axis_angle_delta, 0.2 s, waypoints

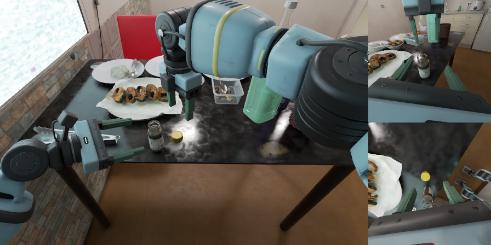R 639 17 134, 0 -1 -100, -78 -63 1, 68. L 553 135 113, 53 -82 -24, -84 -46 -28, 80. Camera 228 1 462, 73 1 -68, 1 -100 0

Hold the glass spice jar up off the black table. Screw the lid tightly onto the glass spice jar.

right position: 0.9 0.9 -2.9; rotation: 0.00 -0.09 -1.00 5.5
left position: 0.7 -0.4 -1.7; rotation: -0.67 0.24 0.70 14.2
